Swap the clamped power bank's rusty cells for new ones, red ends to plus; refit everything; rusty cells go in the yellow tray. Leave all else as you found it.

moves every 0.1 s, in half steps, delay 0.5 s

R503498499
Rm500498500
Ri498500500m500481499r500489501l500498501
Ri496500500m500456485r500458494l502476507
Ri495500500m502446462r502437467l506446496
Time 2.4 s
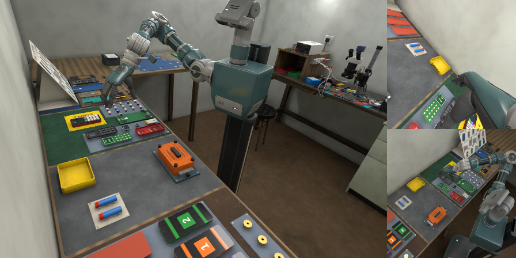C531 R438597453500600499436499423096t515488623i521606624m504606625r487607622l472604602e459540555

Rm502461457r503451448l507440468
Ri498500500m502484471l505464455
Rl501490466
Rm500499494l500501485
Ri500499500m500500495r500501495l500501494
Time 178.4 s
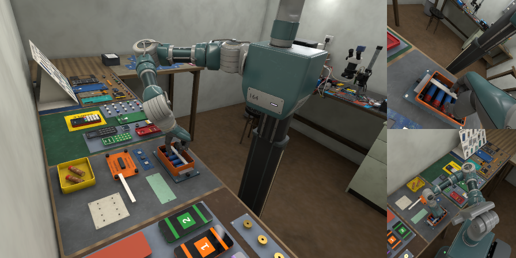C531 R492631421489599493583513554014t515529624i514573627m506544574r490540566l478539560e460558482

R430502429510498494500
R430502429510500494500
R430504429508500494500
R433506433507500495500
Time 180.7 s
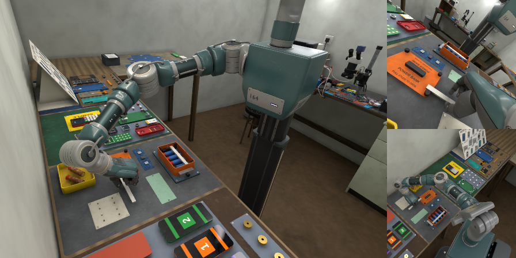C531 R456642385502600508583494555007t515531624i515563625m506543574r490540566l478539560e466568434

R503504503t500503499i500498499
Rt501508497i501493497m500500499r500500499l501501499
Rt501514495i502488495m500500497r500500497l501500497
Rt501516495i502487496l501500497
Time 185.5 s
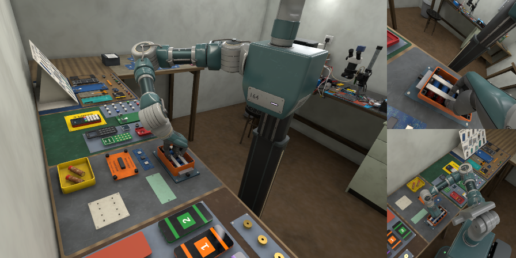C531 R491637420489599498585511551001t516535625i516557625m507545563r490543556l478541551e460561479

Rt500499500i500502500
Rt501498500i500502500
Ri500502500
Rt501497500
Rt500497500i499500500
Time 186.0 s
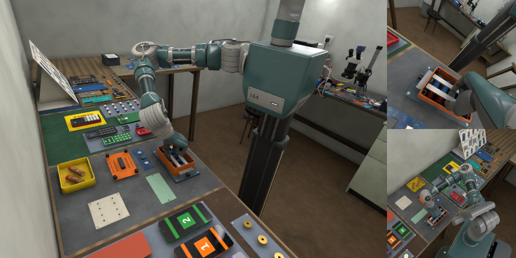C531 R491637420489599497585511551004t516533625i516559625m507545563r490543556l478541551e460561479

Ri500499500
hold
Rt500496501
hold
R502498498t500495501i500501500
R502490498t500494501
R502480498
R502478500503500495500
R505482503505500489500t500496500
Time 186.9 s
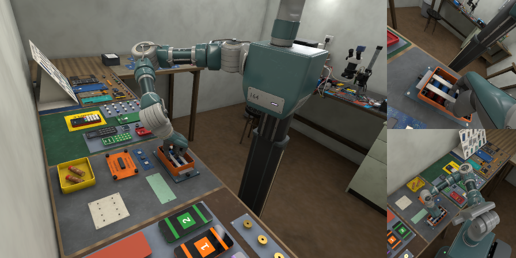C531 R491637420489599497585511551005t516532624i516560625m507545563r490543556l478541551e460561479

R509488506508498481500
R510490509512496476500t500501500m500500502r500499502l500499501
R510494509512496476500t499503500i499501500m500497504r500500504l501498505
R509496506509496479500m500499507r500499504
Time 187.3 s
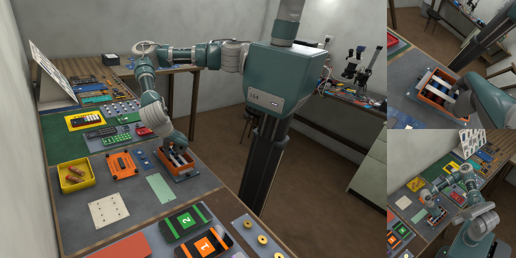C531 R491634420490599498585509551009t516529625i516561625m507545563r490543556l478541551e460560479

R507500506505498487500i499501500m500500504r500499503
R503506503504500493500i500501500m500500503r500497504l500500502
R503510503t500501500m500500502r500498505
R504512501m500500502r500499503l500500502
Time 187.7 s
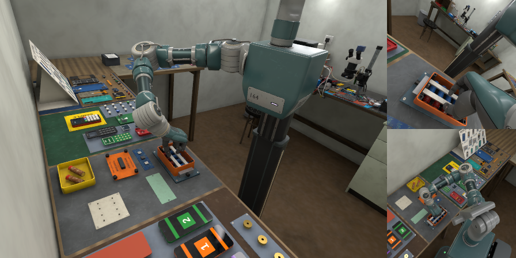C531 R493632422505600505584493553010t516528625i516562625m507544565r490542558l478540553e459561478

R504514501m500500502r500500502
R504518501m500500502l500500502
R505524503m500500502
R507528504t499499500m499500502
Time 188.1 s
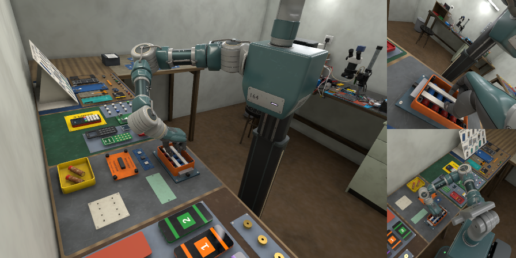C531 R494633423512599508583486554009t515530625i515563625m507543570r490540564l478539557e460562477

R507528506m499501502
Rt498497501
Rt498496502
Rt497495502
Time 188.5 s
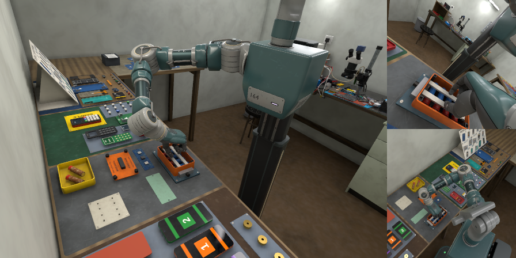C531 R494634422511599507583487554006t516532624i515564625m507543572r490540566l478539559e460563477

Rt497494502
Rt497493502
R511524507t497493503
R509512506t497492503
R507498504t497487503i500504500
R506486499t497481501i500510500l501500501
R502476490502500500500t497477500i499511500
R496476464506498508500t500489499e493484459
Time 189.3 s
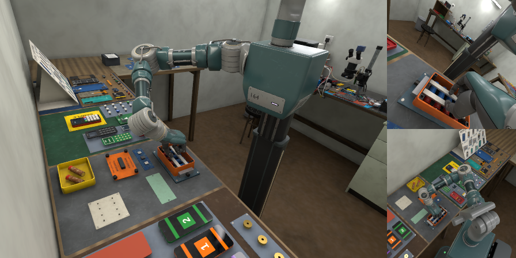C531 R493635422510599507583488554006t516533623i515564625m506544574r490540566l478539559e460563477

R486484435511498513500t502501499
R476494406514498520500t502503499i500501500
R473500393516498522500
R473502391517500524500
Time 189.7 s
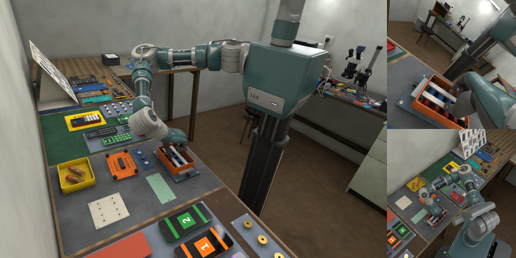C531 R494632422511599508583487554028t513515625i515572625m506544574r490540566l479539560e460562477

R476508400515500524500t500501500
R483524429510500519500
R491540457506500512500
R495544485503500505500
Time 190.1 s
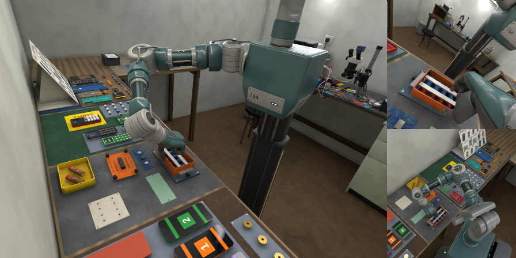C531 R490630409501599516584491554029t515516624i515575625m506544574r490540566l479539560e459561456

R499538496
R502522500
hold
hold
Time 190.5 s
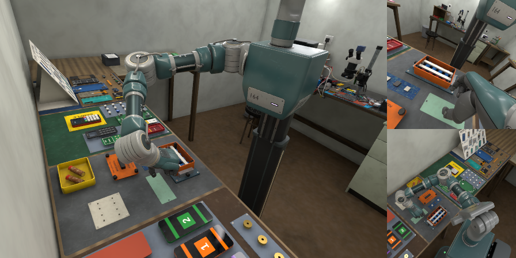C531 R484634390487596526585497553027t515517624i515576625m506544574r490540566l479539560e464563437

hold
hold
hold
hold
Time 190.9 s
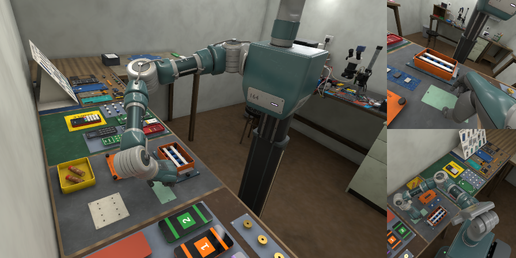C531 R484640390487596526585497553027t515517624i515576625m506544574r490540566l479539560e465566435

R504506501
R504514501
R504522499
R504526499500498502500
R504522501
R504516501
R503516503t499504500i500495500
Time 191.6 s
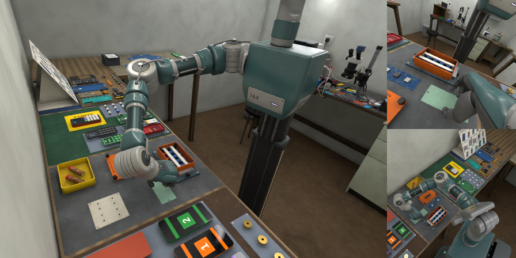C531 R484641390487596526585497553027t515517624i515576625m506544574r490540566l479539560e465566435

hold
hold
hold
hold
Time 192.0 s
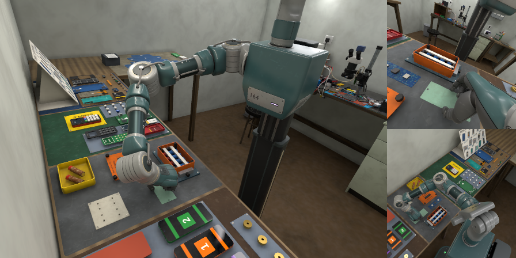C531 R484644389485596525584499554027t517518624i515576625m506544574r490540566l479539560e466568434

Rt498500501
Rt498504500i500495499l500500499
Rt498508499i501491498m500500497r500501498l500500498
Rt498512498i501489498r500500497l500500497
Rm500500497r500500497
Rm500500497r500500497l501501497
Rm500500497r500500497
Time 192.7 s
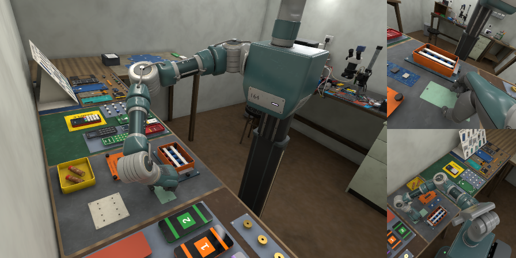C531 R485644389485596525584499554025t518518624i515573626m506544574r490540566l479539560e466568434

Rm500500497r500500497l501501498
Rm500500497r500500497l500500498
R503512507
R503508507m501500497r500501498l500500498
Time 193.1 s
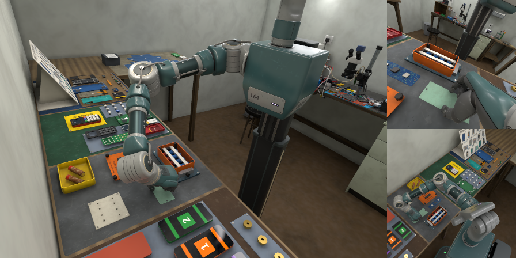C531 R484644389485596525584500554023t518519624i516570625m506544571r490540563l479539557e466568434

R503502507
R503496507
R503484505m500501498r499501499l500501499
R504468501t500509499i501492498
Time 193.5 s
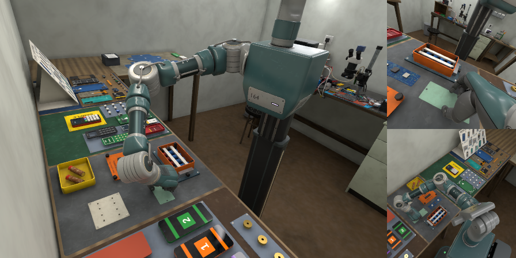C531 R484644389485596525584500554023t518519624i515570625m506544566r491540559l479540553e466568434

R504460499t499505499i500496499r499501499
R504466501t499504499i500497499m500500502r500501500l500500501
R502480500r500500501
R502492500t500504500m500499503r500500502l500499502
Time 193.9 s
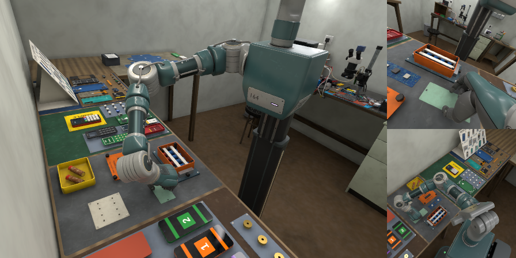C531 R484643390485596525584499554023t516520624i515570625m507544564r490541557l479541552e465567434

hold
hold
R504488501
R504476501
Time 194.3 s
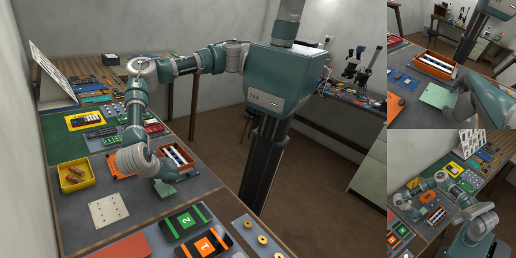C531 R484636390486596526584498554023t515520624i515571625m507545564r490542557l478541552e464564436

R506462508
R510460521
R516468547
R523482571e481480557
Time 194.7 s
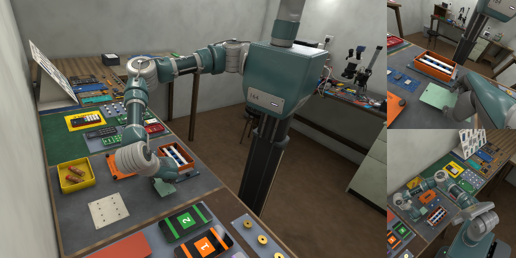C531 R484635390486596526584498554023t515520624i515571625m507544566r490542559l478540554e464564436

R529492587e481488574
R530494593t500505499i501495499l501500500e485490575
R531496591502500498500t500504500i501496500e489496577
R528496584t500504499
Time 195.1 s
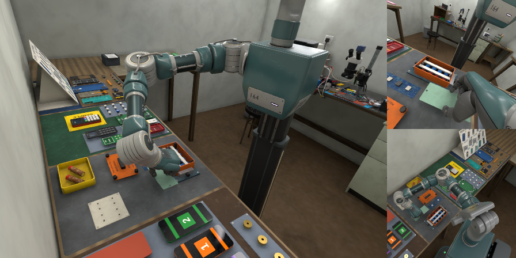C531 R486628394486596525584498554023t515520624i515571625m507544566r490542559l478540554e462560441

R524504565
R517510543500498500500
R510518521
R505522507
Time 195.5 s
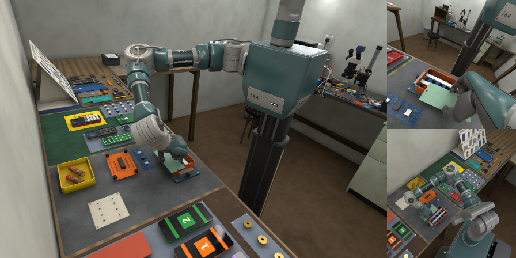C531 R491627412486596526584498554022t515520624i515571625m507544566r490542559l479540554e458557456

R502516502
R502506500
hold
hold
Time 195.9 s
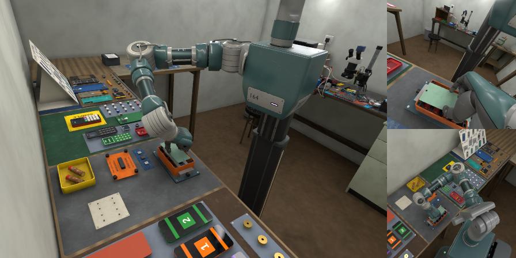C531 R494629422485596525584498555022t515520624i516571626m507544566r490542559l479540554e458558465

hold
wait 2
R504502499502504500500
R507504497503506503500
R507506497503504503500
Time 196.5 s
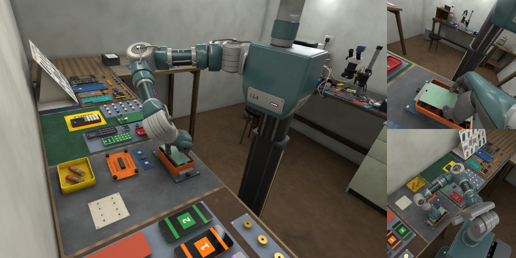C531 R494631423486596526584498555022t515520624i516571626m507544566r490542559l479540554e458559464

R505508497502502502500
R504510499
R504512499
R504510501
R502508500m500500501r500500501
Rt500502500i500499499m500500503r500500502l500500502
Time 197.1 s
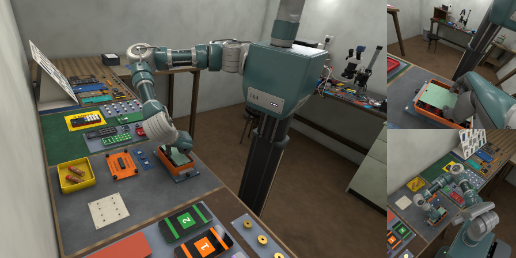C531 R495632422485595528585498552022t515520624i516571626m507544566r490542559l479540554e458560463

Rt500499500i500502499m499500505r500499505l501498503
Rt500497500i500505500m499500506r500500504l501498503
Rm500500505l501499503
Rr500500502l500500502
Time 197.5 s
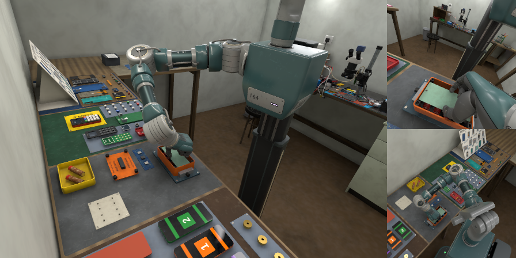C531 R495634422485595528585498552022t515520624i516571626m507544566r490542559l479540554e458561463

hold
Rl500500501
Rr500499501
R504496501
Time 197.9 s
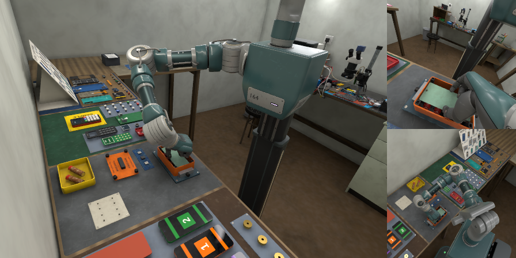C531 R495635422485595528585498552026t515518624i515575625m506544573r490541564l479538557e458561463

R504490501
R502484498
R502480498
R502480498
hold
R502494500
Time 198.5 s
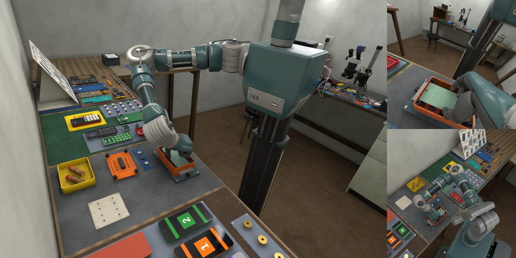C531 R495634422485595528585498552028t515517624i515576625m506544574r490540566l479539559e458561463

hold
hold
R504500501
Rt500497501i499505501
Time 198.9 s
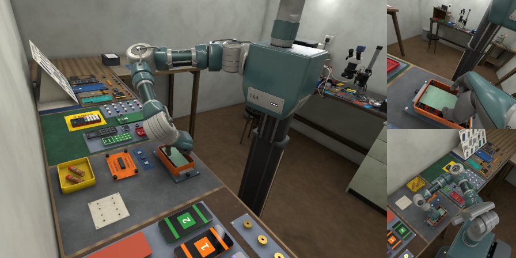C531 R495631422485595528585498552028t515517624i515576625m506544574r490540566l479539559e458559463

Rt500488502i499514501
Rt500478501i500523500
Rt500476498i501523497
Rt500483497
Rt500492498
hold
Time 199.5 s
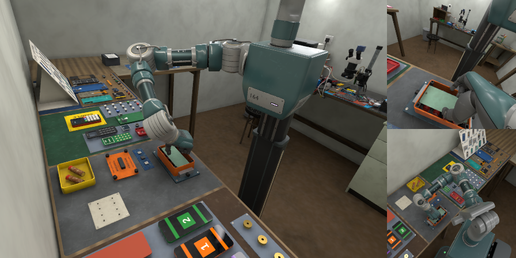C531 R495630422485595528585498552036t515512625i515583626m506544574r490540566l479539559e458559464

hold
R500498500t500502501i499498501
R498496500t500508501i499493500
R491496502498500500500t500512501i500489500
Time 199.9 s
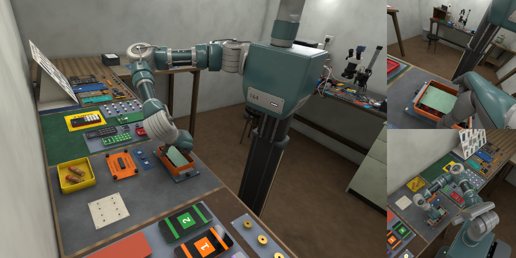C531 R495630422485595528585498552069t515488623i516601625m506544574r490540566l479539559e458559464

R483498502497500497500t500513501i500490496
R474500504493500496500i500489488
R468502505491500496500i501488483
R462504506489500495500t500501497i501490487
R455506506489500493500t500505493i501491494
R451508507487500493500t500510485i501491499
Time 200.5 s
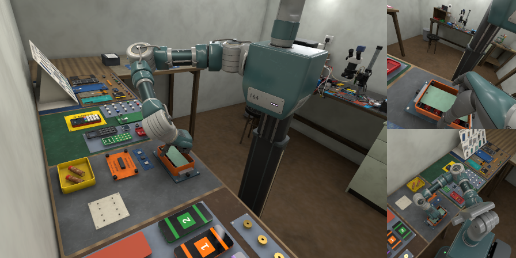C531 R494630422486595527585498552056t515497624i515591625m506544574r490540566l479539559e458559465

R451508507487498495500t501510484i501495500
R451508507487498495500t501509489i501495500
R451506507487500493500t501509495
R449506507487500493500t501510499
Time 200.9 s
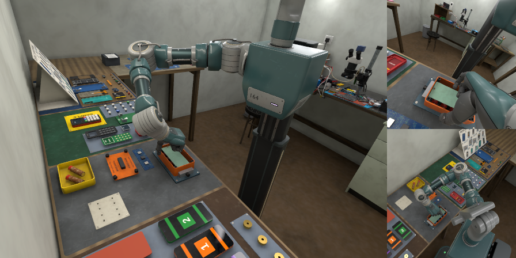C531 R486631423489597521585498552040t515505624i516576608m506544574r490540566l479539559e458558472

R451508507487498495500t500502499i500497499
R457512507489498495500t500509497i502488495m500500498r500500498l500501499
R466516507491500496500t500502500i499500500m499500500r500500501l500501501
R476520505495500497500t500502501i499504502m500500501r500500501l500500501e500500500
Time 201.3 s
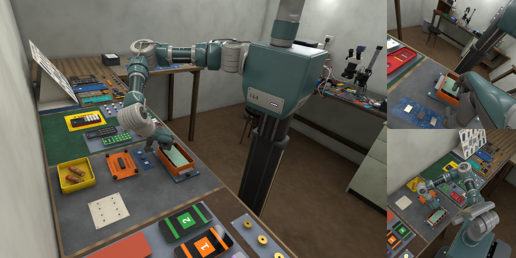C531 R475633424494599512585499553023t516518607i517568608m506544574r490540566l479539559e459558478

R485524503496500499500t501500501
R492524500
R498522502498500500500
R500514500
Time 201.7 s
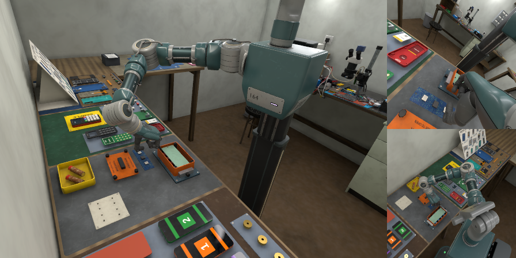C531 R466635426499600503584500554009t517527605i519560605m506544573r490540565l479539559e460559481

R502508500
R504504499
hold
hold
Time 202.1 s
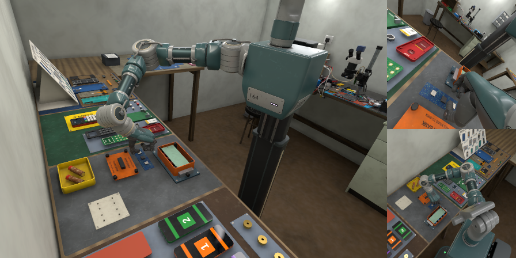C531 R462640426500600501585500553012t518528606i517566608m507544574r490540566l478539560e460559480

hold
hold
hold
hold
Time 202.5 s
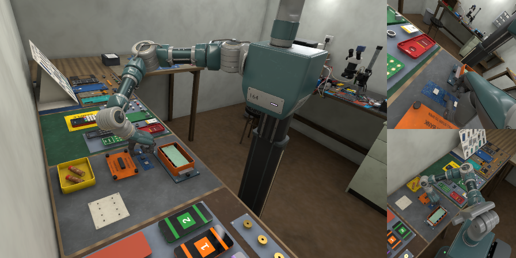C531 R462642426500600500585500553012t518528606i517566608m507544574r490540566l478539560e460560480

R504506501
R503516503
R503526503
R502528500t500503500i501497500
R504524501t500505500i501495500
R504518501i501494500
Ri500495500
Rt500497500i500495500
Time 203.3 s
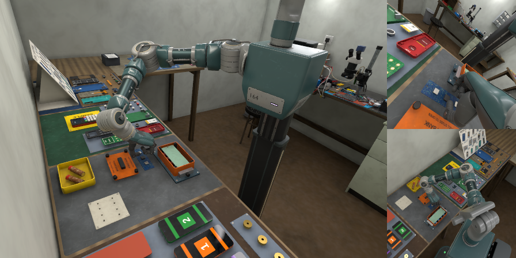C531 R462644426500600500585500553012t518528606i517566608m507544574r490540566l478539560e460561480

Rt500499499i500499499
Rt500503498i500498498m500500498r500500498l501500498
R502504500t501507497i501496498m500500497r500500497
Ri501495498m500500497r500500497l501500497
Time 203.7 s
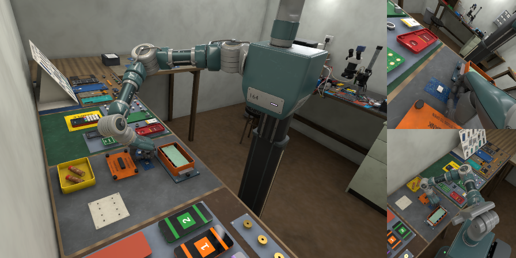C531 R462648426500600500585500553005t518532606i518561608m507544574r490540566l478539560e460563479

Rm500500497r500500497
Rm500500497r500500497l501500497
Rm500500497r500500497
hold
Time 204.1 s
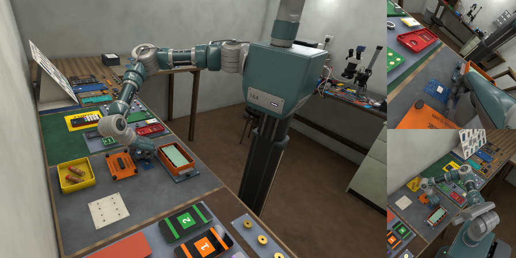C531 R462648426500600500585500553005t518532605i518559606m507544573r490540565l479539559e460563478

Rm500500497r500500497l500500498
hold
R504502501m500500497l500501498
R504494501m500500497r500501498
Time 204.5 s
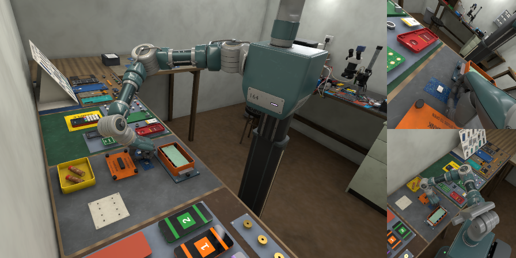C531 R462648426500600500585500553004t518533606i518560607m507544569r490540561l479539555e460563478

R502482500
R502460500
R504440501i501493497m500501499r499501499l500501499
R510438500
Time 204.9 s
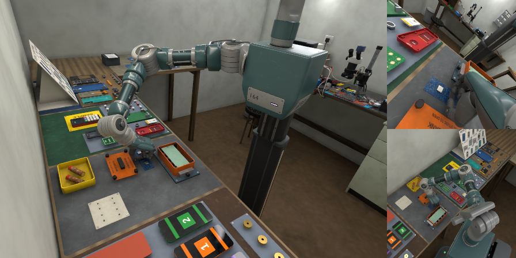C531 R462648426500600500585500553004t518533606i518560607m507544566r491540558l479539553e460563478

R519450498
R547468492t499504498r500502499l500501499
R576480489
R601490488500498500500
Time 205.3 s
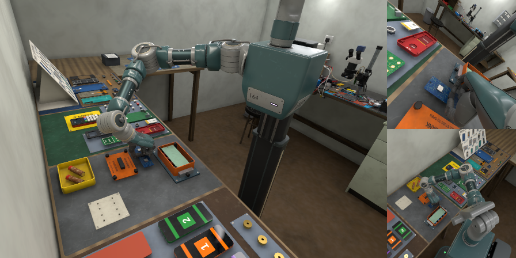C531 R462641426500600500585500553004t518533606i518560607m507544563r490541557l479540552e460560481

R609492488500498500500e498500489
R603494489
R587496489
R557508492
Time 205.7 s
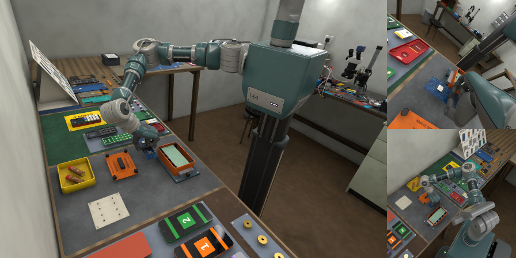C531 R471634425500600500585500553004t518533606i518560607m507545563r490543556l478542551e460558483

R530516496
R511514498
hold
hold
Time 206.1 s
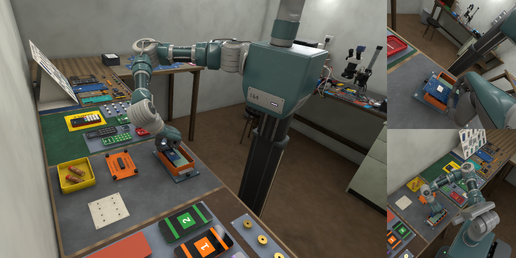C531 R491633423499600500584500554004t518533606i518560608m507545563r490543556l478542550e460559480

hold
hold
hold
hold
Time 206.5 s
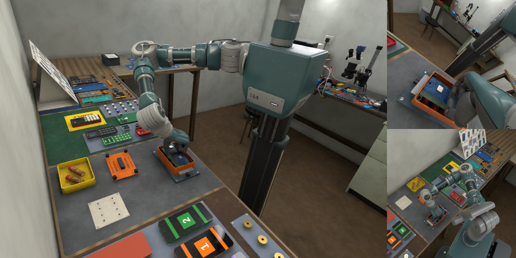C531 R494635422500600500584500554004t518533606i518560608m507545563r490543556l478542550e460560479

R504504501502498500500
R504510501503498503500
R504512501
R502512500502498502500
R502512500
R504510501t500503499i501495498
R504504501t500501499i500498499
Rt500499500i500501500
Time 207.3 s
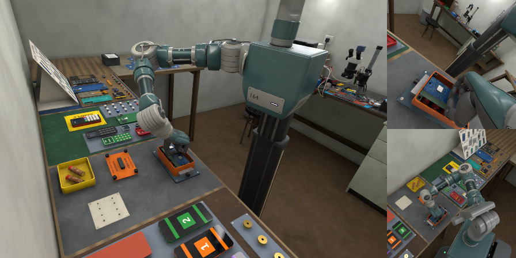C531 R495636422499600501584500555004t518533606i518560608m507545563r490543556l478542550e459561478

Rt500498500
Rt500497501i500502500
Rt500496501i500503500
R500500498t500494501i500504499
